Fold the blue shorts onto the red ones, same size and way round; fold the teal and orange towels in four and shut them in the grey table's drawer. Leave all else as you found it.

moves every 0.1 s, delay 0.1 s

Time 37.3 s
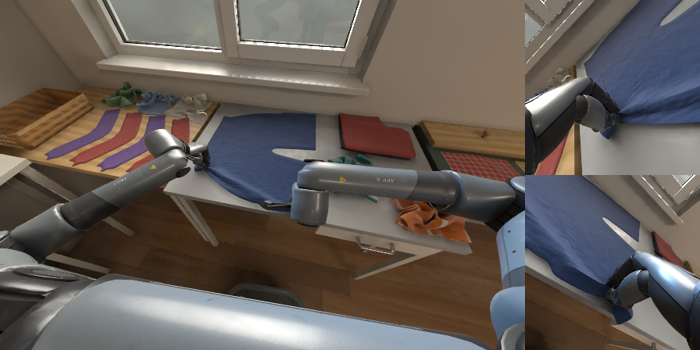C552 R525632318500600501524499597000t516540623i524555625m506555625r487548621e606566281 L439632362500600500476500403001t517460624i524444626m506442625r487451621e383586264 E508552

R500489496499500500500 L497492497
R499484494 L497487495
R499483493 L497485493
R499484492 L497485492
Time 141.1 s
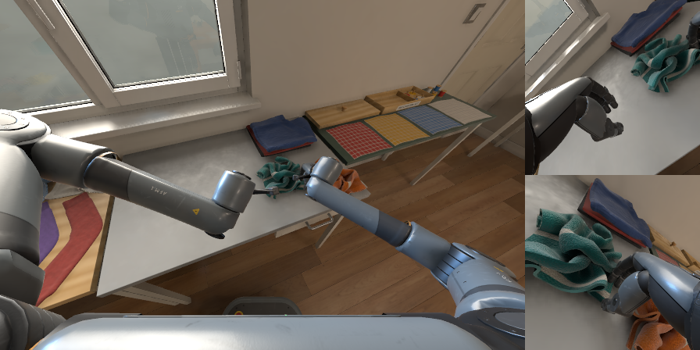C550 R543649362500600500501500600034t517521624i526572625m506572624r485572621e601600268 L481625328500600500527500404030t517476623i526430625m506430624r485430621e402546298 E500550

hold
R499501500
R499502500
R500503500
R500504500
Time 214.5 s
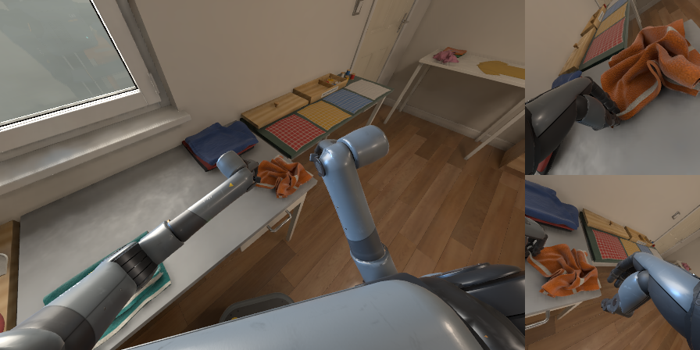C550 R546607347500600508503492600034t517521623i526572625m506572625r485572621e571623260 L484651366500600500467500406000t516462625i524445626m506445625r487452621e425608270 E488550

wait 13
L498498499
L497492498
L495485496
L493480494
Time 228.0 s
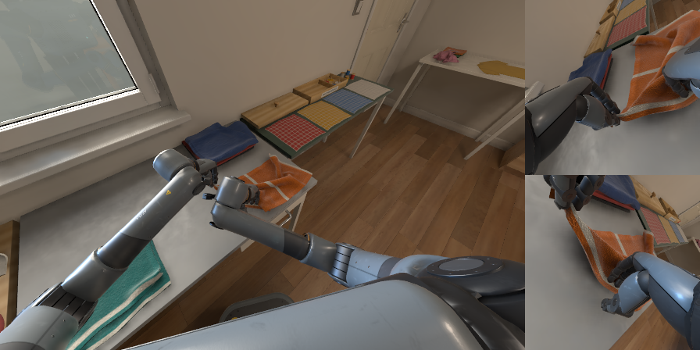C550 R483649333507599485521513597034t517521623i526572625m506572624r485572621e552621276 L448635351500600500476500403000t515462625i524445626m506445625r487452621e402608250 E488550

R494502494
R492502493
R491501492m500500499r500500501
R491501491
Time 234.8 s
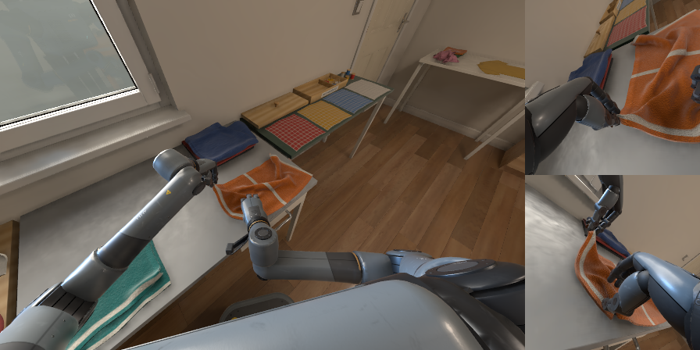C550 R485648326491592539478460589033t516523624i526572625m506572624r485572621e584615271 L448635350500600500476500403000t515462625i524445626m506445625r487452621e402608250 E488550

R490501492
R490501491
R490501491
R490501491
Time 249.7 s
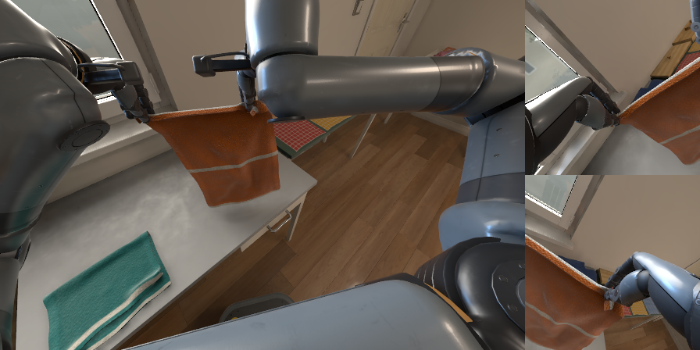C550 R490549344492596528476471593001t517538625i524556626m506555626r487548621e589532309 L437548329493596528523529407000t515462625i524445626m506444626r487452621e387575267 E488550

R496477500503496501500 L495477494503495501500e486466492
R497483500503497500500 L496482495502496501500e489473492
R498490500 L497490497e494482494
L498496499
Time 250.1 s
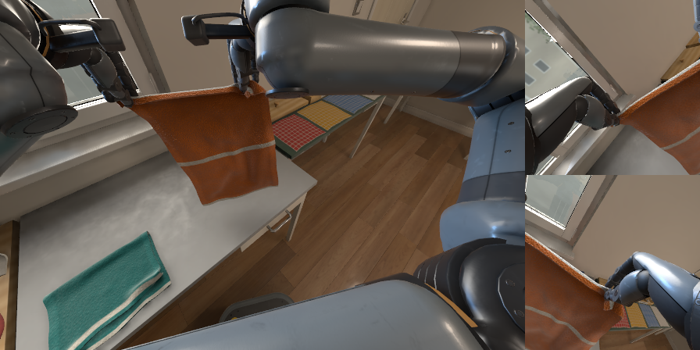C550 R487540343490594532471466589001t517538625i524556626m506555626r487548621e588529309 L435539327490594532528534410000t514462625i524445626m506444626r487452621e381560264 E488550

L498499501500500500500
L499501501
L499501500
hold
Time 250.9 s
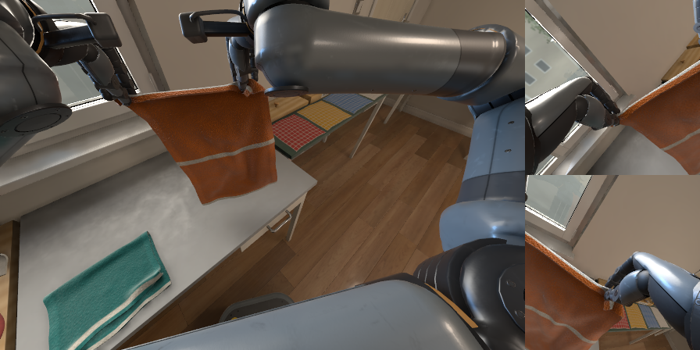C550 R487539343490594532470466589001t517538625i524556626m506555626r487548621e588529309 L435538326490594533529534410000t514462625i524445626m506444626r487452621e381559263 E488550

B492500517
B485500535
L497499496 B478499551
R498499497 L496499495 B473498562
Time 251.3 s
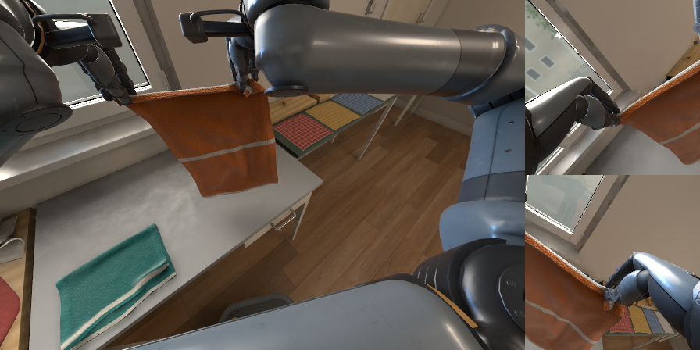C551 R487540343489594532470466589001t517538625i524556626m506555626r487548621e589529308 L435538326490594532529534410000t514462625i524445626m506444626r487452621e381559266 E488550

R498499498500500500500 B470498567
R501500500 B470498566
B472498561
B475499553
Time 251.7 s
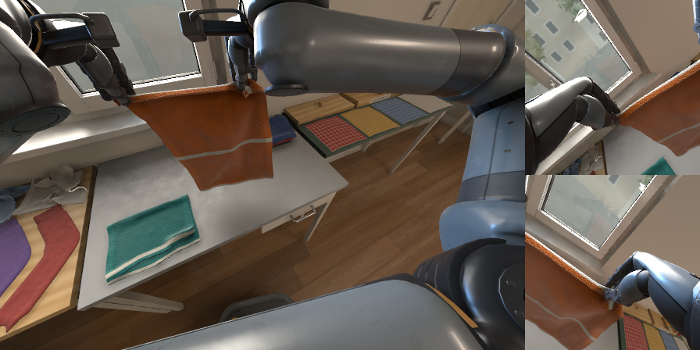C550 R487539343489594532470466589001t517538625i524556626m506555626r487548621e588529310 L435538326490594533529534410000t514462625i524445626m506444626r487452621e381559263 E488550

B480499541
B488499526
R503502503 L500502503 B495500511
L501502505
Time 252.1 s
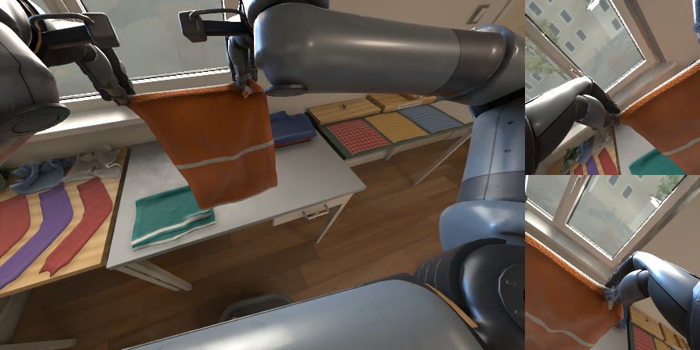C550 R487539343489594532470466589001t517538625i524556626m506555626r487548621e588529310 L435538326490594533529534411000t514462625i524445626m506444626r487452621e381559264 E488550

hold
R502501502500501500500
hold
hold
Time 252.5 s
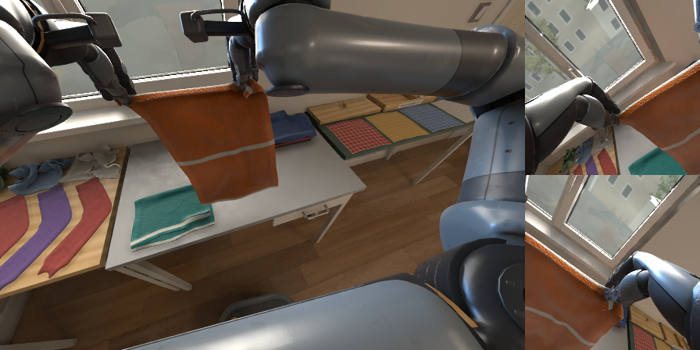C550 R487539343489594532471466589001t517538625i524556626m506555626r487548621e588529309 L435538326490594532529534410000t514462625i524445626m506444626r487452621e381559263 E488550

R501501501
hold
hold
hold
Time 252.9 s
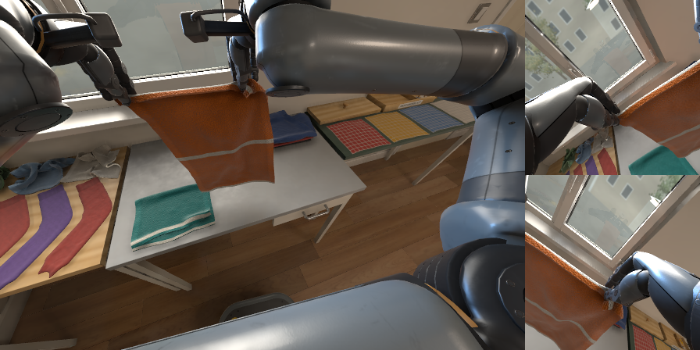C550 R487539343489594532470466589001t517538625i524556626m506555626r487548621e588529309 L435538326490594532529534410000t514462625i524445626m506444626r487452621e381559263 E488550

R500499499500500500500 L500500499500500500500
hold
hold
hold
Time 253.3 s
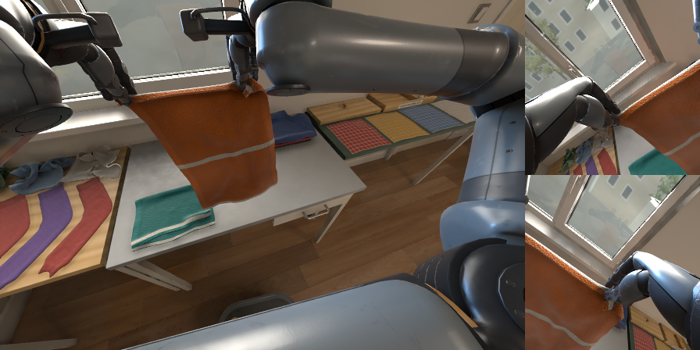C550 R487539343489594533470466589001t517538625i524556626m506555626r487548621e588529309 L436538326490594533529534410000t514462625i524445626m506444626r487452621e381559264 E488550

hold
hold
L499500500 E505498
E522491
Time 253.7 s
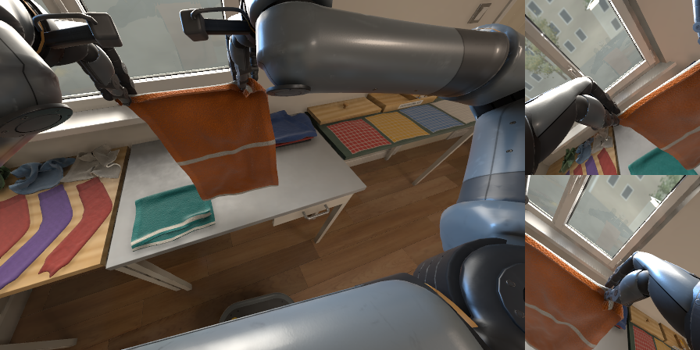C550 R487539343489594533470466589001t517538625i524556626m506555626r487548621e588529309 L436538326490594533528534410000t514462625i524445626m506444626r487452621e381559264 E488550

E541482
E550479
E538484
hold
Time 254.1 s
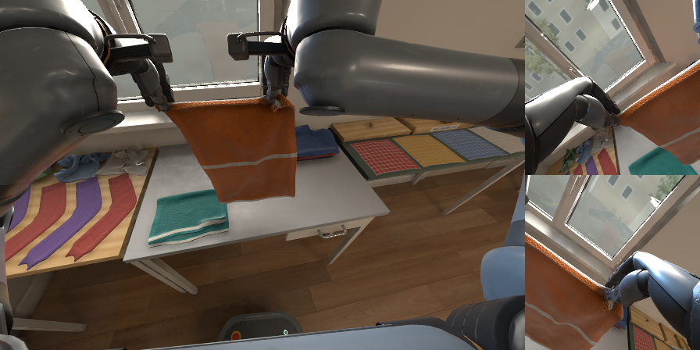C547 R506540342494594534485466593001t517538625i524556626m506555626r487548621e600530293 L452539335496594534514534407000t514462625i524445626m506444626r487452621e388560281 E497546

hold
hold
hold
hold
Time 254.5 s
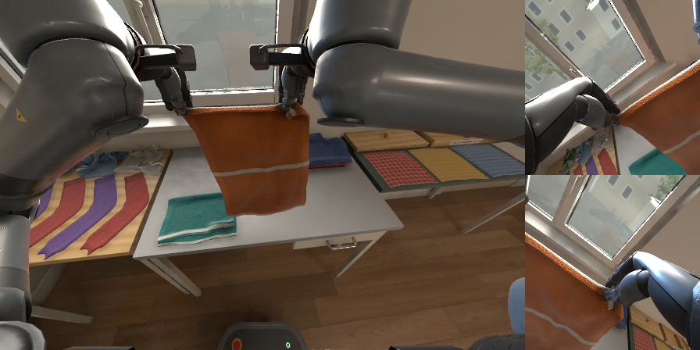C545 R511541342496594534489466593001t517538625i524556626m506555626r487548621e603531288 L457540336497594534509534406000t514462625i524445626m506444626r487452621e391561286 E500545

hold
hold
hold
hold
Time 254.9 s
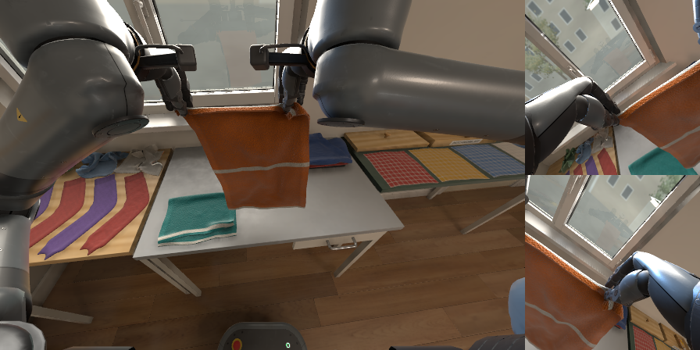C545 R511541342496594534489466593001t517538625i524556626m506555626r487548621e603531288 L457540337497594534509534406000t514462625i524445626m506444626r487452621e391561286 E500545

hold
hold
hold
hold
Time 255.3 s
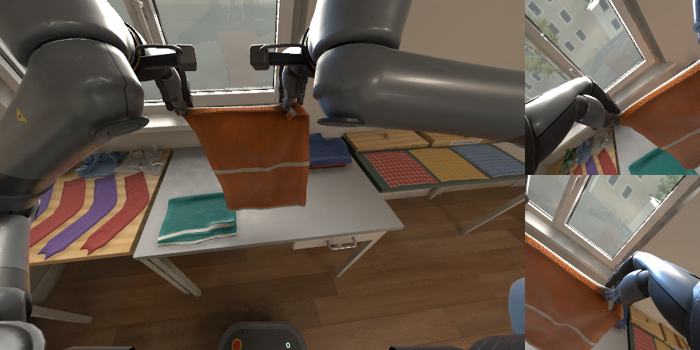C545 R511541342496594534489466593001t517538625i524556626m506555626r487548621e603531288 L457540337497594534509534406000t514462625i524445626m506444626r487452621e391561286 E500545

hold
hold
hold
hold
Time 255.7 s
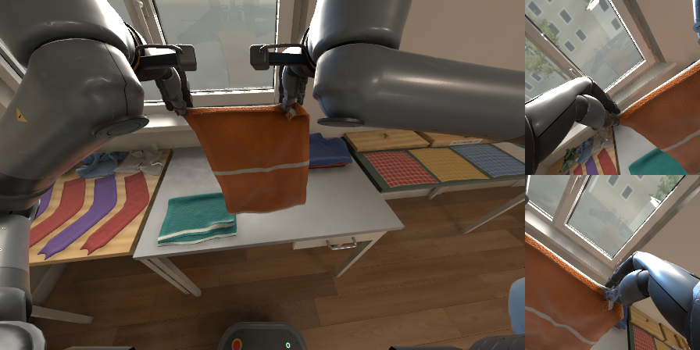C545 R511541342496594534489466593001t517538625i524556626m506555626r487548621e603531288 L457540336497594534509534406000t514462625i524445626m506444626r487452621e391561286 E500545

hold
hold
hold
hold
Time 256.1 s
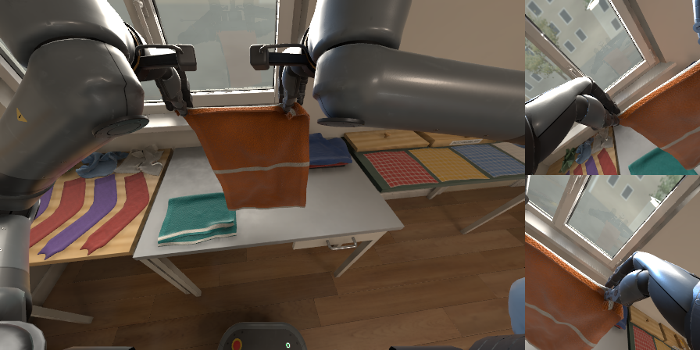C545 R511541342496594534489466593001t517538625i524556626m506555626r487548621e603531288 L457540337497594534509534406000t514462625i524445626m506444626r487452621e391561286 E500545

hold
hold
hold
hold
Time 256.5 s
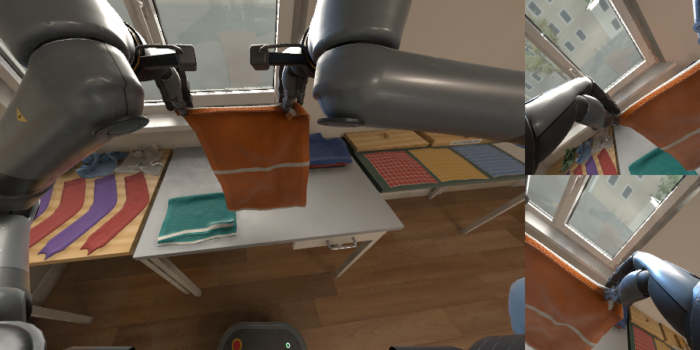C545 R511541342496594534489466593001t517538625i524556626m506555626r487548621e603531288 L457540337497594534509534406000t514462625i524445626m506444626r487452621e391561286 E500545

hold
hold
hold
hold
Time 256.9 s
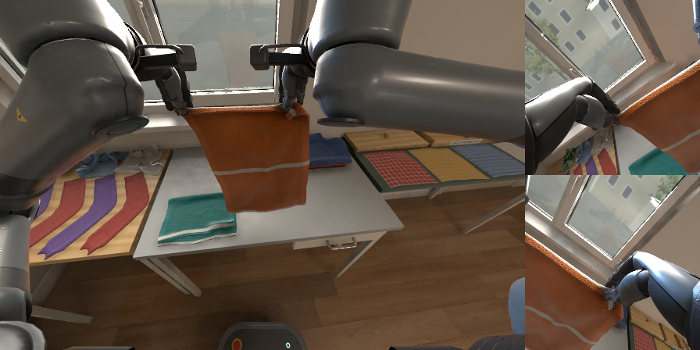C545 R511541342496594534489466593001t517538625i524556626m506555626r487548621e603531288 L457540337497594534509534406000t514462625i524445626m506444626r487452621e391561286 E500545

hold
hold
hold
hold
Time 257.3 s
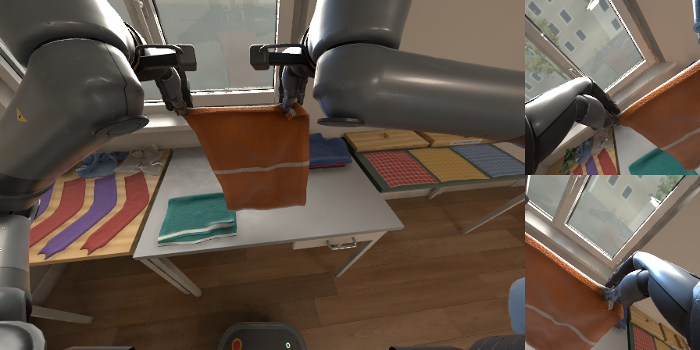C545 R511541342496594534489466593001t517538625i524556626m506555626r487548621e603531288 L457540337497594534509534406000t514462625i524445626m506444626r487452621e391561286 E500545

hold
hold
hold
hold
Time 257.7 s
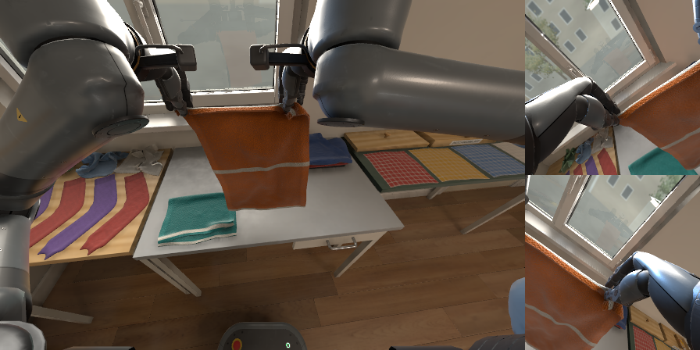C545 R511541342496594534489466593001t517538625i524556626m506555626r487548621e603531288 L457540337497594534509534406000t514462625i524445626m506444626r487452621e391561286 E500545

hold
hold
hold
hold
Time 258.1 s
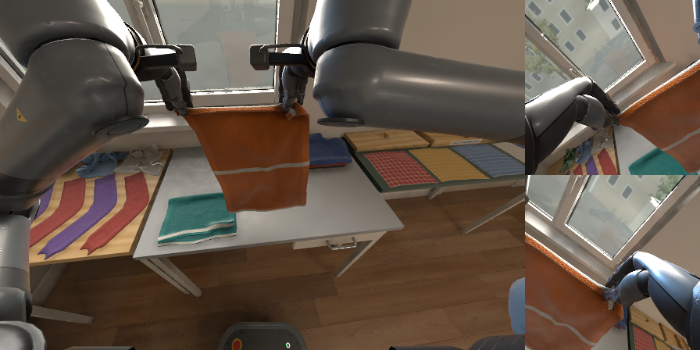C545 R511541342496594534489466593001t517538625i524556626m506555626r487548621e603531288 L457540336497594534509534406000t514462625i524445626m506444626r487452621e391561286 E500545

hold
R506501500 L505501500e498492499
R513502499499501500500 L512501499499500500500e500482501
R521502498498501500500 L521501498498500500500e501474504
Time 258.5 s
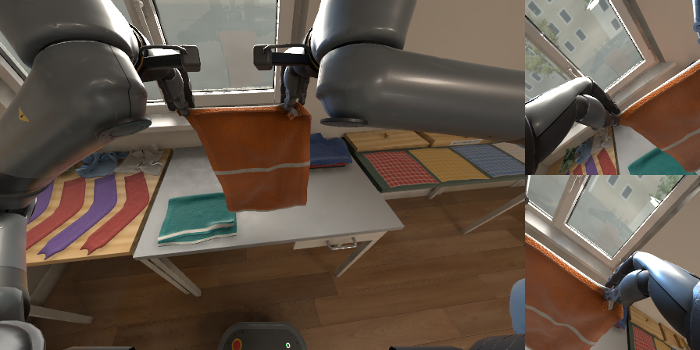C545 R513541342496594534489466593001t517538625i524556626m506555626r487548621e604531287 L459540336497594534509534406000t514462625i524445626m506444626r487452621e391559286 E500545

R526503497497501499500 L526503497497500501500e505471506
R528504497497501499500 L528505497497500501500e508473508
R527505497497501500500 L527506497497500500500e508472506
R527506496497501500500 L527508496497500499500e511473506
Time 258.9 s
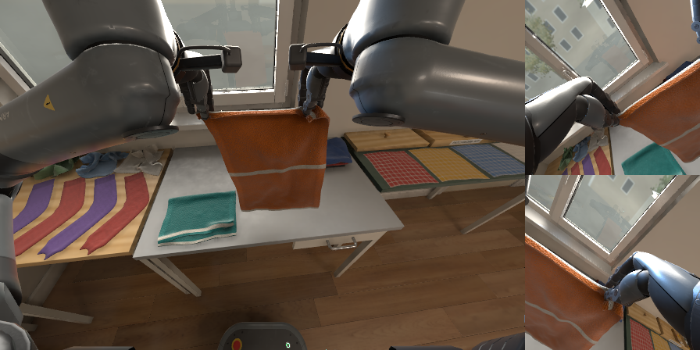C545 R523542340497595531490469595001t517538625i524556626m506555626r487548621e610531279 L470541335496595530509531405000t514462625i524445626m506444626r487452621e393548289 E500545

R526508495497501499500 L526509495497500499500e510475505
R526509495496500499500 L526511495496501500500e512476505
R524510496496500500500 L524512496496501500500e513479505
R520511496497500500500e509513484 L520512497497500500500e511482504
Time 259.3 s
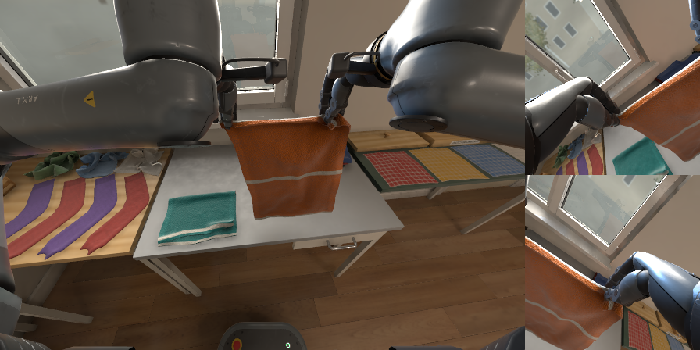C545 R534546338498597526491474596001t517538625i524556626m506555626r487548621e617531266 L481546333497597526509526404000t514462625i524445626m506444626r487452621e398536292 E500545

R515511496498500499500e507534503 L516513497e508485502
R512513498498500499500e504552518 L513513497498500499500e508492503
R509514499498500499500e494572533 L510515498497500499500e504498503
R509515500e479587541 L507516500e505505506
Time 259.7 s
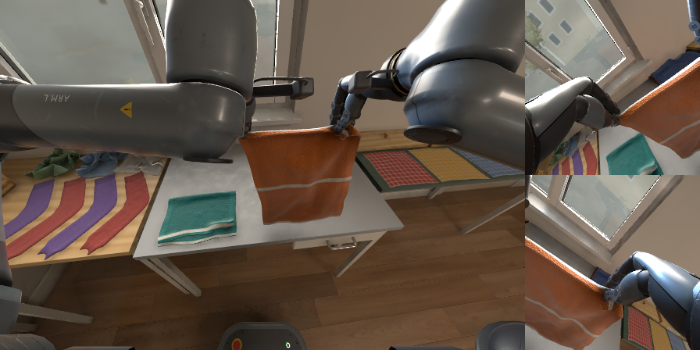C545 R541551337498597523490477597001t517538625i524556626m506554626r487548621e620544265 L488551332498597523509523403000t514462625i524446626m506444626r487452621e402530293 E500545

R508517502498501500500e468585536 L506517501
R505518509499501500500e480546514 L503517509
R501517517501501499500e498510498 L500516518
R500515522e504500496 L500515522501500500500
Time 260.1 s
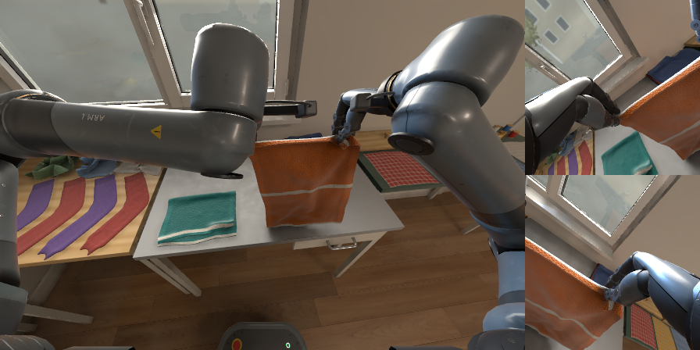C545 R544558339498598522491478597001t517538625i524556626m506554626r487548621e611575277 L491558334498598522510522403000t514462625i524446626m506444626r487452621e404533295 E500545

R500515524502500500500 L500515523502500501500
R499515524502500500500 L499516524502500501500
R498517523502500500500e494512502 L498517524502500500500
R498518522e493515502 L497518522502500500500
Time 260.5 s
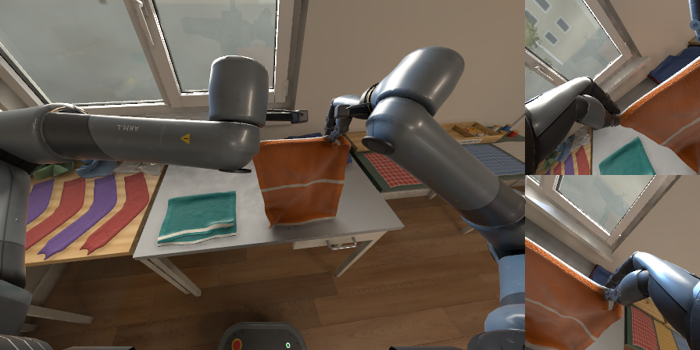C545 R544564348498597524491476597001t517538625i524556626m506555626r487548621e611576276 L491564343497597524509524403000t514462625i524446626m506444626r487452621e404537297 E500545

R498518521502500500500e496510500 L497519521502501500500
R498518521502500500500 L498520521502501500500
R499519521502500500500 L498520521502500500500e501517503
R498519521502499500500 L498519522502500500500
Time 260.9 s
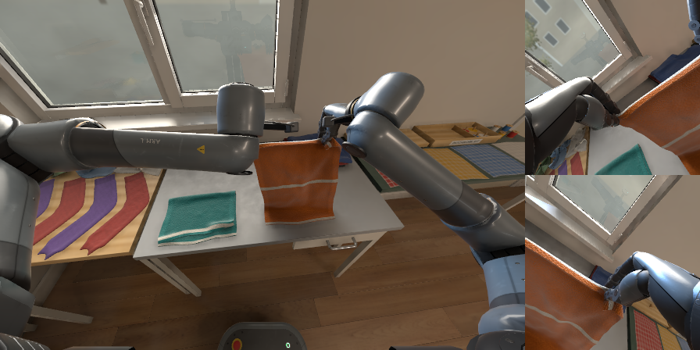C545 R543573359498597526492474596001t517538625i524556626m506555626r487548621e609581277 L490573354497596526509527404000t514462625i524445626m506444626r487452621e404542298 E500545

R498519521502499500500 L498519522502500500500
R498518521503500500500 L497519521502500500500
R498518521 L497519521502500500500
R498518522502500500500 L497519522502500500500
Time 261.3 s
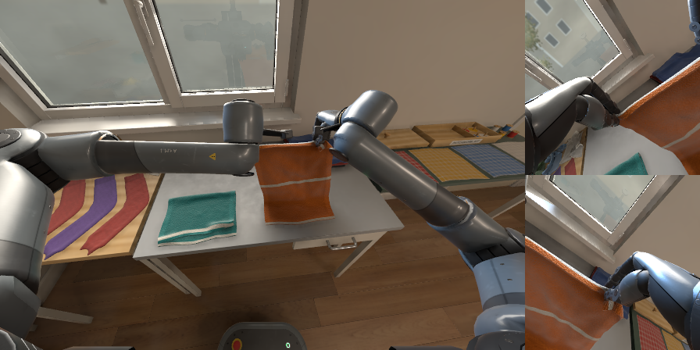C545 R542582369498596529491471595001t517538625i524556626m506555626r487548621e607584278 L489582363497596529509529405000t514462625i524445626m506444626r487452621e405548299 E500545

R498517523502500500500 L498518523
R497517523502500500500 L498518523501500500500e504506504
R498516523 L497517523502500500500
R498515523502500500500 L497516523
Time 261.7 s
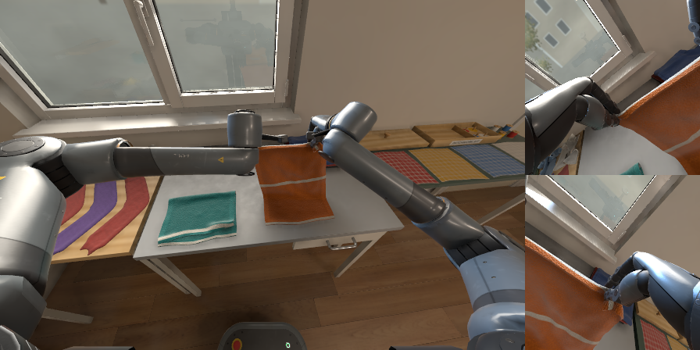C545 R541590379498595530491470595001t517538625i524556626m506555626r487548621e603587280 L488590373497595530509531405000t514462625i524445626m506444626r487452621e407552300 E500545

R498515523 L497516523
R498515524 L497516524501500501500
R497515524 L497516525
R498515524502500500500 L497515525502500500500e507506503
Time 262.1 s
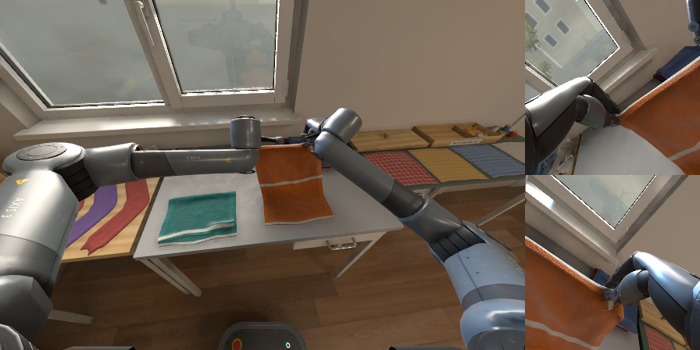C545 R541596388498595531491469595001t517538625i524556626m506555626r487548621e598589284 L487596382497595531509532406000t514462625i524445626m506444626r487452621e410556302 E500545

R498513524 L497515524e509506504
R497512522 L497513522e508506503
R498510520502500500500 L497511520501500500500e508505503
R498508516 L498509516
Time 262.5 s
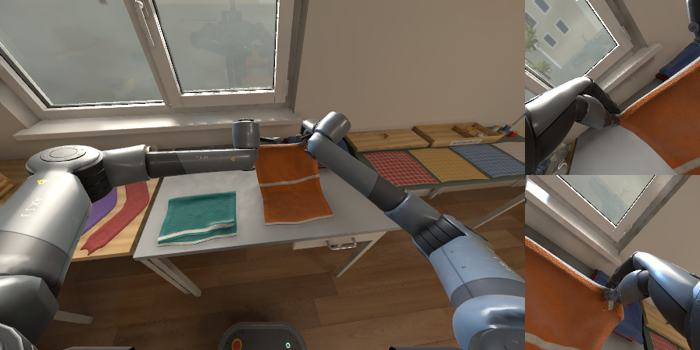C545 R540603399498595533491467594001t517538625i524556626m506555626r487548621e593590288 L486603394497594533509533406000t514462625i524445626m506444626r487452621e414558304 E500545

R499505512 L498506512
R499502506 L498503507501500500500
hold
R500499500
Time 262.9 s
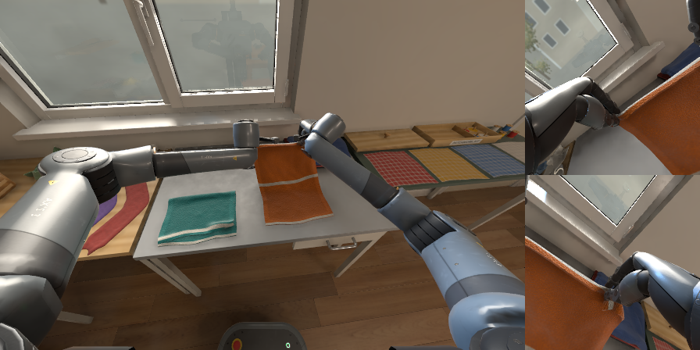C545 R539605403498594534491466594001t517538625i524556626m506555626r487548621e590590290 L486605398497594534509534406000t514462625i524445626m506444626r487452621e417560304 E500545

hold
hold
hold
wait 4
R504503497500499500500 L504503497
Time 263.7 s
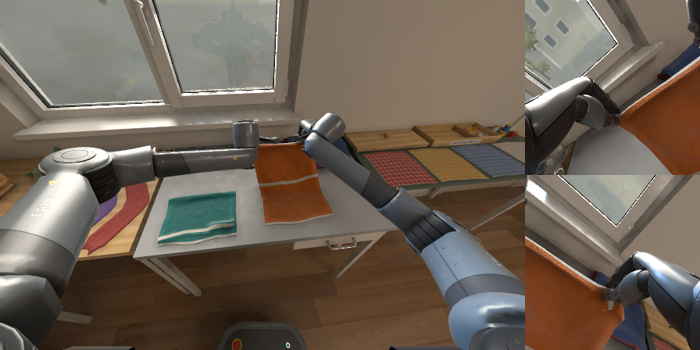C545 R539605403498594534491466594001t517538625i524556626m506555626r487548621e590590290 L486605398497594534509534406000t514462625i524445626m506444626r487452621e416560305 E500545

R509506495499499501500 L509506494499500500500
R513509491499499501500 L514509489499499500500
R515511488499499500500 L516511485498499500500
R515513485498498500500 L515513483498499500500
